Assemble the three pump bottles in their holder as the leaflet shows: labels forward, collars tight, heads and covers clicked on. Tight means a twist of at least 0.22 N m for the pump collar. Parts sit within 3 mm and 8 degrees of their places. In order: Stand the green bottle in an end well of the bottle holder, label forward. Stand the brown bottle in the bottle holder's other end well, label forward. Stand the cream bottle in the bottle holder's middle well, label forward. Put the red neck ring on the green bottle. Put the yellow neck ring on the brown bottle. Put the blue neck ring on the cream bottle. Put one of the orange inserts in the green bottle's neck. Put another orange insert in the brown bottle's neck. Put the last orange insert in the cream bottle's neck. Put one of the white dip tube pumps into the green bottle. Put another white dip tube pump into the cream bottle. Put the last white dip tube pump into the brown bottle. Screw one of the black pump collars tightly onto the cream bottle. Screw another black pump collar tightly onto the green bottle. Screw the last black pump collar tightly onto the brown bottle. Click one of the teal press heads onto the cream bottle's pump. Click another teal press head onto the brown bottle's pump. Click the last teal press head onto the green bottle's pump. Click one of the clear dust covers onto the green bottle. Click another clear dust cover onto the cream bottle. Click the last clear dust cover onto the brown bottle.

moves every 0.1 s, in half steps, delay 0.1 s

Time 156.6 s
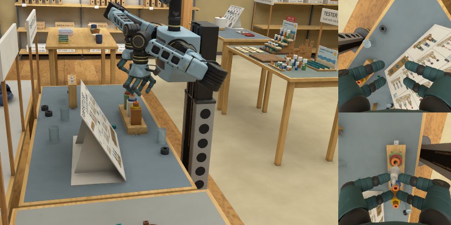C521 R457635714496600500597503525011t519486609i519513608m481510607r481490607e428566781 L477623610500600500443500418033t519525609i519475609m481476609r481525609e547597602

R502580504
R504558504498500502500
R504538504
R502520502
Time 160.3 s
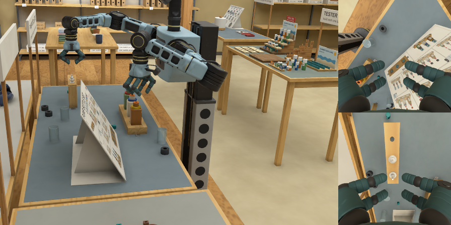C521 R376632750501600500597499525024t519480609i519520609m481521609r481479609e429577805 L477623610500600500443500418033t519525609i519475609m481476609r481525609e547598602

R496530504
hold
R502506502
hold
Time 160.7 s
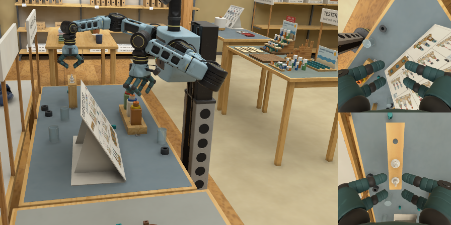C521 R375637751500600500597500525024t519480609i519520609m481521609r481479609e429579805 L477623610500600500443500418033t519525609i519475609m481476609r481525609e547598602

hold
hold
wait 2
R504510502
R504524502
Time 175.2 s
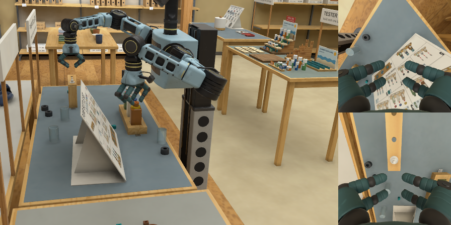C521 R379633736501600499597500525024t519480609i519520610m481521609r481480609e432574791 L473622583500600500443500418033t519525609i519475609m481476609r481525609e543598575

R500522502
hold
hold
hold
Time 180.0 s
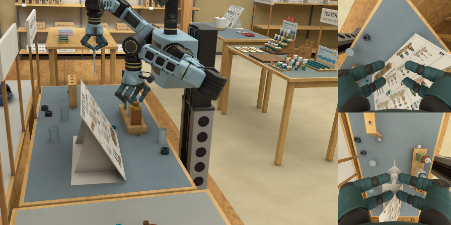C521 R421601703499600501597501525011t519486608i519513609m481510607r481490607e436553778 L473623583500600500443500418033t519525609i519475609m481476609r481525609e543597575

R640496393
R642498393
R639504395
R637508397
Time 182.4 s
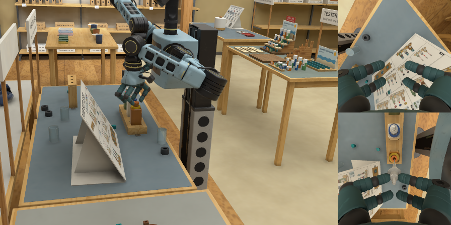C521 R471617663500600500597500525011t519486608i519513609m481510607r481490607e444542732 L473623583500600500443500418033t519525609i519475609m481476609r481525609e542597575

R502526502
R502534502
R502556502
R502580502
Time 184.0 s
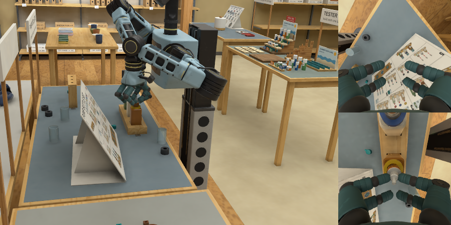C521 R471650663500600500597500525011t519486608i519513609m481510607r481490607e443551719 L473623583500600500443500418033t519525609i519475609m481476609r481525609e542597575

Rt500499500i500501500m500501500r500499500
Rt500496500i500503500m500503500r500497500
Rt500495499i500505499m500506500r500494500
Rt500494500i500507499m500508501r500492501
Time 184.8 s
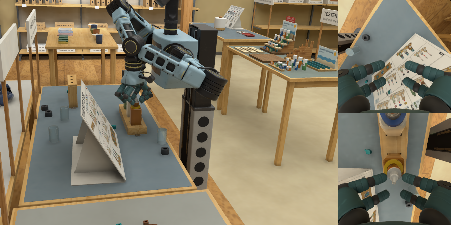C521 R471650663500600500597500525024t519480609i519520609m481519609r481481609e443551719 L473623583500600500443500418033t519525609i519475609m481476609r481525609e542597575

R500464502
R502436504
R502412504t500497500i500503500m500504500r500496500
R502404504
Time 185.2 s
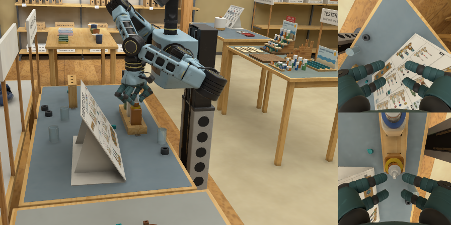C521 R471643663500600500597500525024t519480609i519520609m481520609r481481609e443547724 L473623583500600500443500418033t519525609i519475609m481476609r481525609e542597575

R498410504m500503500
R482436507502498500500i500501500
R459466516502496502500
R424504528500494502500
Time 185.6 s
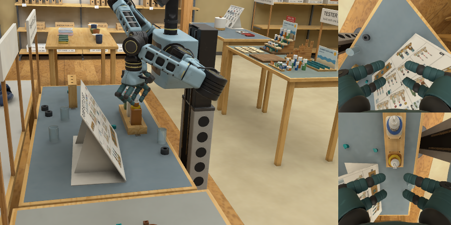C521 R469629664500600500597500525030t519477609i519523609m481523609r481477609e442545730 L473623583500600500443500418033t519525609i519475609m481476609r481525609e542597575

R392530539500494504500
R367546547500488506500
R353548553500478508500
R347546552500460508500
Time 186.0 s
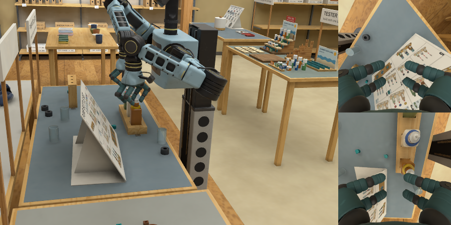C521 R450634670498600499595502531030t519477609i519523609m481523609r481477609e434549740 L473623583500600500443500418033t519525609i519475609m481476609r481525609e542597575

R345544552502442508500
R343542552502430508500e461552558
R341542554503424510500
R341542554503422510500
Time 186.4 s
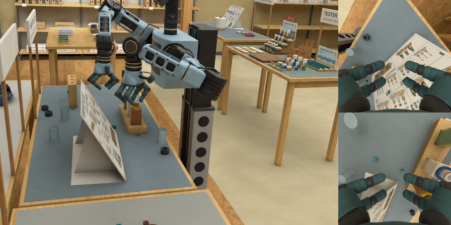C521 R423642678496600498579505561030t519477609i519523609m481523609r481477609e426559751 L473623583500600500443500418033t519525609i519475609m481476609r481525609e543598575

R341544554503424510500
R343546554504432508500
R343548554503442510500
R347546554503452510500
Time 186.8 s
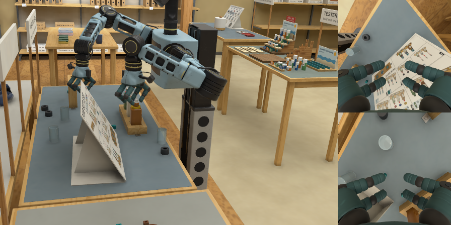C521 R395649687493600498546505589030t519477609i519523609m481523609r481477609e422570757 L473623583500600500443500418033t519525609i519475609m481476609r481525609e543598575

R353544555503460510500
R365534549501460510500
R380526542501460510500
R398522533504460508500
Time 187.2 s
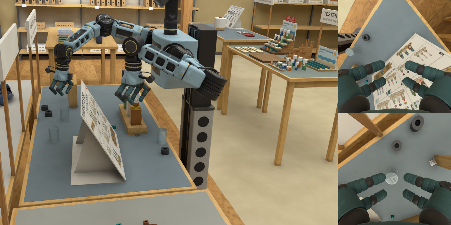C521 R370657695490599497522505597030t519477609i519523609m481523609r481477609e419580756 L473623583500600500443500418033t519525609i519475609m481476609r481525609e543598575

R419524526504464508500
R449534515504474506500
R474542509
R490538503500494504500
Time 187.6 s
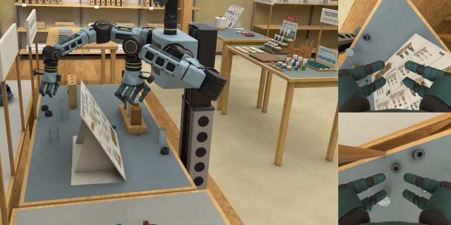C521 R357662699488599497502503600030t519477609i519523609m481523609r481477609e418587751 L473623583500600500443500418033t519525609i519475609m481476609r481525609e543598575

R498528502
R500514500
hold
R502502502500500500500
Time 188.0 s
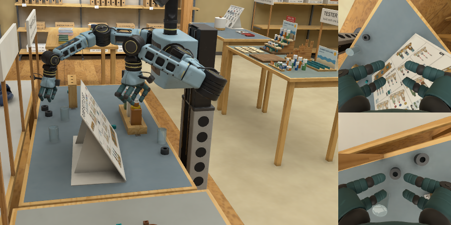C521 R356666699487599497501504600030t519477609i519523609m481523609r481477609e418589751 L473623583500600500443500418033t519525609i519475609m481476609r481525609e543598575

hold
hold
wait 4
R502510502
R502526502
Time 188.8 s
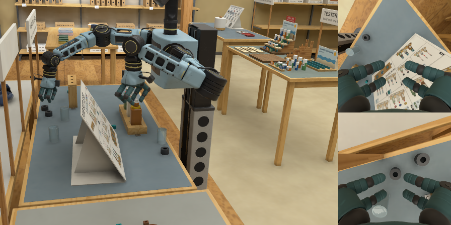C521 R356667699487599497501503600030t519477609i519523609m481523609r481477609e418589751 L473623583500600500443500418033t519525609i519475609m481476609r481525609e543598575

R504550502
R504568502
R504574502
R504568502
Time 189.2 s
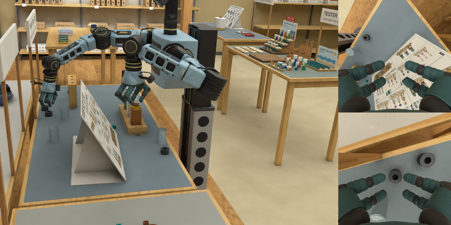C521 R357676699487599497501503600030t519477609i519523609m481523609r481477609e418596748 L473623583500600500443500418033t519525609i519475609m481476609r481525609e543598575

R504550502
R502532502
R502516502
hold
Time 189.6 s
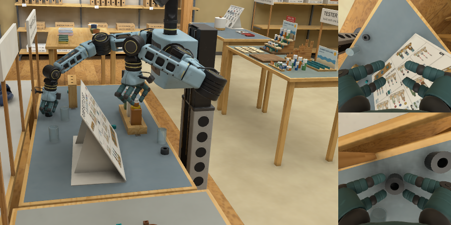C521 R357684699487599497501503600030t519477609i519523609m481523609r481477609e419600746 L473623583500600500443500418033t519525609i519475609m481476609r481525609e543598575

hold
Rt500505500i500495500m500495500r500505500
hold
Rt500505500i500495500m500495500
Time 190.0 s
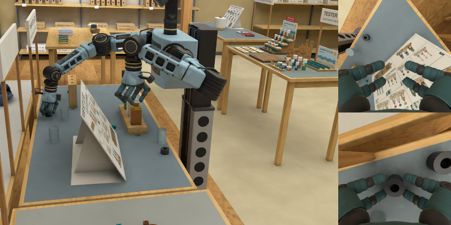C521 R357685699487599497501503600026t519479609i519521609m481521609r481479609e419600746 L473623583500600500443500418033t519525609i519475609m481476609r481525609e543598575

Rt500505500i500495500m500495500r500505500
Rt500505500i500495500m500495500r500505500
Rt500505500i500495500m500495500r500505500
Rt500501500i500499500m500499500r500501500
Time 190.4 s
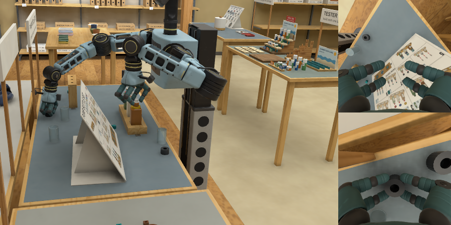C521 R357685699487599497501503600015t519485610i519516610m481516609r481484609e419600746 L473623583500600500443500418033t519525609i519475609m481476609r481525609e543598575

Rt500503497i500496497m500496497r500504497
Rt500505495i500491493m500492494r500508494
Rt500507494i500488491m500489491r500511492
Rt500506496i500490493m500490493
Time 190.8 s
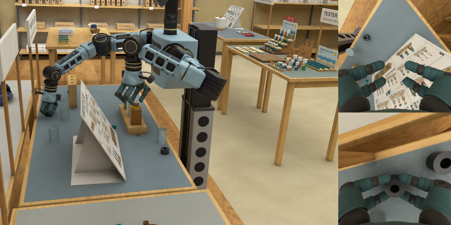C521 R357685699487599497501503600011t519487607i519514608m481515608r481485608e419600746 L473623583500600500443500418033t519525609i519475609m481476609r481525609e543598575

Rr500509494
Ri500492495
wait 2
R502488502e500488498
R502476504500498500500
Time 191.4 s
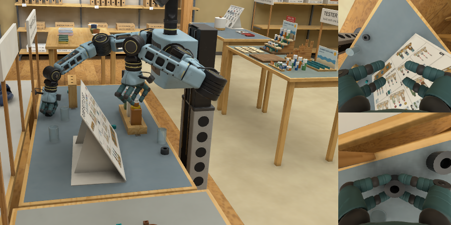C521 R357684699487599497501503600011t519487607i519514607m481514608r481485608e418600746 L473623583500600500443500418033t519525609i519475609m481476609r481525609e543598575

R507464512502484500500
R515456525504468500500
R526454539506444498500
R538456548508424498500
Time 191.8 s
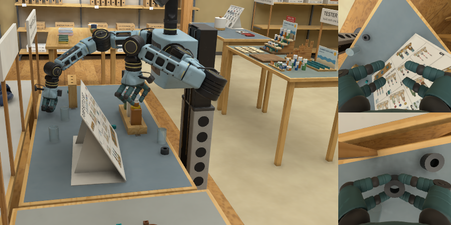C521 R359678702487599497484501599011t519487607i519514607m481514608r481485608e418593753 L473623583500600501443501418033t519525609i519475609m481476609r481525609e543598575

R554458547510408497500
R570458538512398495500t500504498m500490493r500510493
R591458513512392493500
R609456487512390491500e510462535
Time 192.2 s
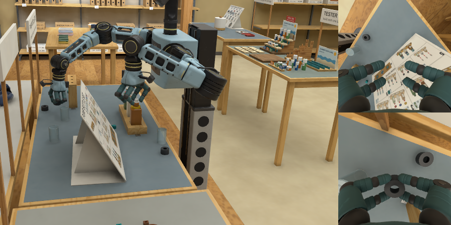C521 R370671708490599497433496574011t519487607i519514607m481514608r481485608e419586765 L473623583500600500443500418033t519525609i519475609m481476609r481525609e543598575

R616448462510388491500e507460512
R617438448509388488500e504464496
R611428441507388486500e503468486
R607420443505390486500e503468482
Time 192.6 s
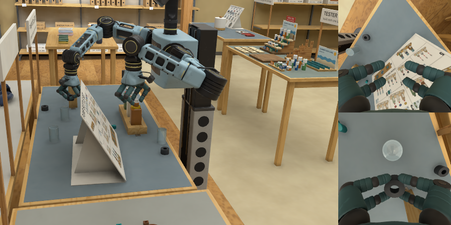C521 R389661700497600498401497516011t519487607i519514607m481514608r481485608e421579767 L473623583500600500443500418033t519525609i519475609m481476609r481525609e543598575

R607418447503390486500e503470482
R611420451499388488500e503472480
R622428458497388488500e505472486
R634436467497388486500
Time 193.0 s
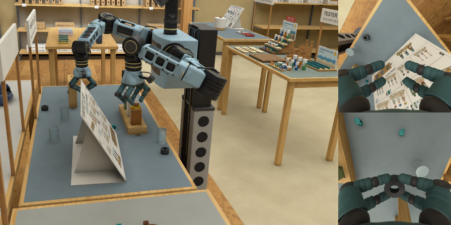C521 R408647691504600499412503452011t519487607i519514607m481514608r481485608e421574765 L473623583500600500443500418033t519525609i519475609m481476609r481525609e543598575

R635438475495390486500
R627438482495394488500
R601434487493406488500
R575434492493420490500
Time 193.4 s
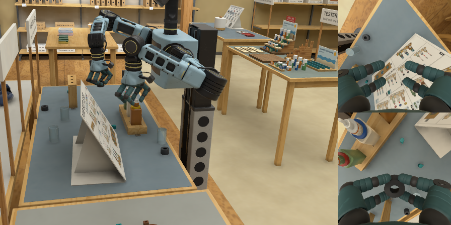C521 R430636687510600501458505410011t519487607i519514607m481514608r481485608e422571763 L473623583500600500443500418033t519525609i519475609m481476609r481525609e543598575

R544444496495442490500
R524458499496460494500e502490494
R512476501498478496500e502492496
hold
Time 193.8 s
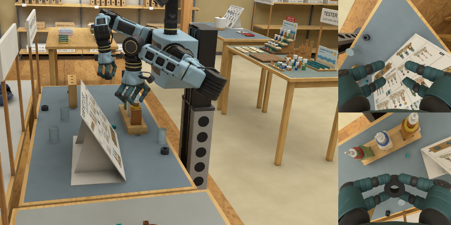C521 R436628687513599501485503401011t519487607i519514607m481514608r481485608e422569762 L473623583500600500443500418033t519525609i519475609m481476609r481525609e543597575

hold
R502498502
Rt500504499i500492496m500490492r500510492
hold
B496500500
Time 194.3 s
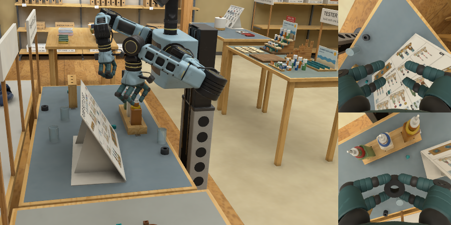C521 R436628686514599502486504401011t519487608i519514608m481514608r481485608e422569762 L473623583500600500443500418033t519525609i519475609m481476609r481525609e543598575

B484500500
B468500501
B456500501
B450499501
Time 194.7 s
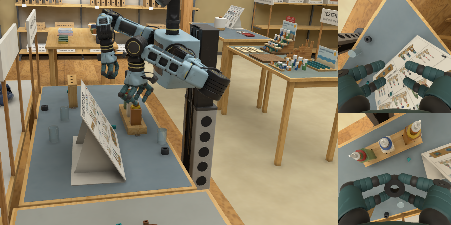C521 R444629688515599502486504401011t519487608i519514608m481514608r481485608e434569765 L481623585501600501443501418033t519525609i519475609m481476609r481525609e555598578

B452499501
B462500501
B477500500
hold
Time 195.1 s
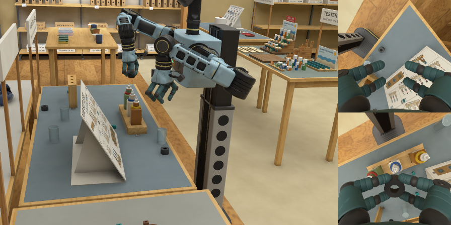C521 R465628694513599502486503401011t519487608i519514608m481514608r481485608e450569769 L502622590499600500443500418033t519525609i519475609m481476609r481525609e571597582

hold
hold
hold
hold
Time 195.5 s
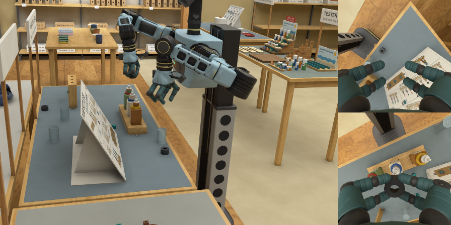C521 R463628693514599502486504401011t519487608i519514608m481514608r481485608e450569769 L500623590500600501443501418033t519525609i519475609m481476609r481525609e571597582

hold
hold
hold
hold
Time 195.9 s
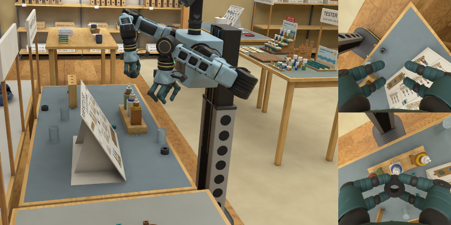C521 R464628693514599502486504401011t519487608i519514608m481514608r481485608e450569769 L501623590500600500443500418033t519525609i519475609m481476609r481525609e571598582

hold
hold
R504512502
R502526502
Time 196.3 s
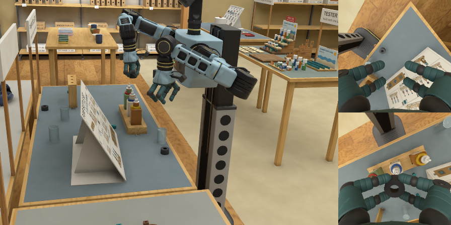C521 R464628693514599502486504401011t519487608i519514608m481514608r481485608e450569769 L501623590500600500443500418033t519525609i519475609m481476609r481525609e571598582

R502540502
R500546502
R502538502
R502528502
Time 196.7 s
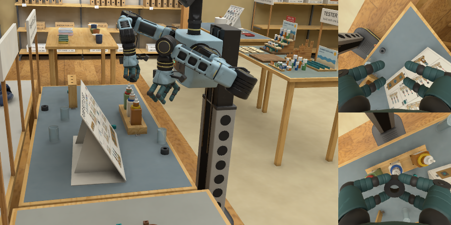C521 R464635693514599502486504401011t519487608i519514608m481514608r481485608e449572768 L501623590500600500443500418033t519525609i519475609m481476609r481525609e571598582

hold
hold
R502500504
hold
